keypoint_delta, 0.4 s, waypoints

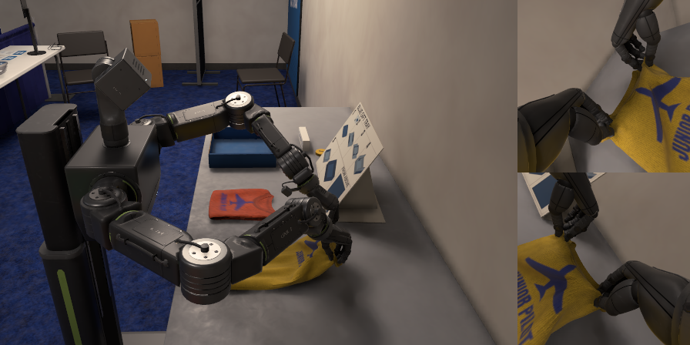R 196 718 918, 7 100 2, 89 -7 45, 1, tips 13 33 104, 18 47 106, 4 45 105, -11 40 102, -23 41 92. L 193 716 1052, 7 100 -3, -92 8 39, 0, tips 12 -29 105, 18 -42 105, 4 -42 106, -11 -38 102, -23 -40 92. Base. Camera 808, 0 46 89, 100 -1 0

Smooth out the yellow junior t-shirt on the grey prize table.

R479462497515500507507499503t505537477i498477489m500490494r500500500l500500500 L478464502516498493508497496t506461477i496524487m500513492r500500500l500500500 B500500500
